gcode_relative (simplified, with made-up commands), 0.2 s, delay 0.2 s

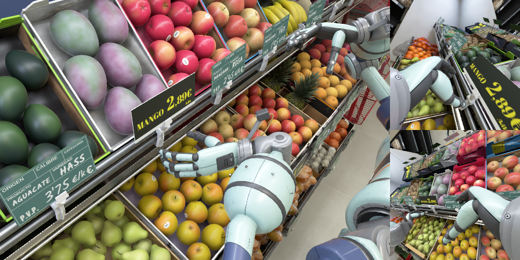R 367 -57 1504, 13 80 -59, 94 10 33, 96, tips 15 -12 123, 21 106 124, 4 106 125, -13 107 122. L 490 320 1394, 98 -1 -19, -1 -100 -1, 75, tips 15 -1 125, 21 -93 126, 4 -90 126, -13 -92 122. Camera 115 735 1883, 48 -61 -62, -78 -63 1

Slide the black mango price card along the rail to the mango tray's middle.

T1 G91 G1 X0.5 Y0.0 Z-0.1
T2 G91 G1 X0.2 Y0.0 Z-0.1 A0.0 B0.0 C0.0 S78.1
